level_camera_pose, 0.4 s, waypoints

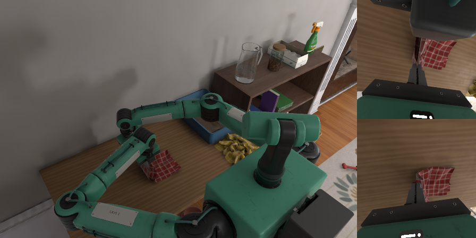R -170 1035 941, 12 99 6, 77 -13 62, 2. L -98 1032 855, 3 98 17, 78 -13 62, 2. Base. Camera 1158, 3 66 75, 100 -4 0
R457759485512599506577487562002 L475758464503598517578487562002 B500500500

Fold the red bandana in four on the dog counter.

R453764482509600503578491562003 L471763460501599515578490562000 B500500501
